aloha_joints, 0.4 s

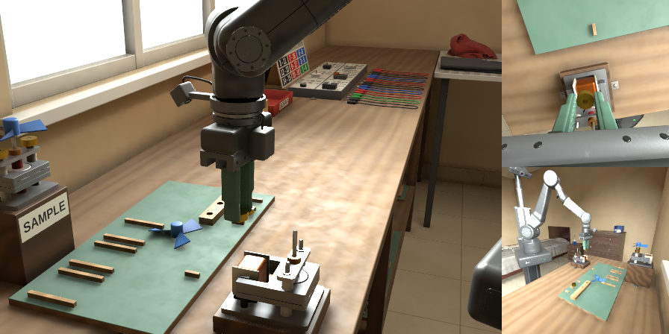R joints -48 37 91 0 52 35, 425 311 161, 0 0 -100, 23 -97 0, 24. Torso joints 491. Base. Camera -18 809 466, 61 -72 -35, -76 -65 0
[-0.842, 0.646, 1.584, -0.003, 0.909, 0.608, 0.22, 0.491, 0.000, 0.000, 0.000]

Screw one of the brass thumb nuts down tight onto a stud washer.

[-0.983, 0.548, 1.738, 0.000, 0.855, 0.645, 0.00, 0.491, 0.000, 0.000, 0.000]
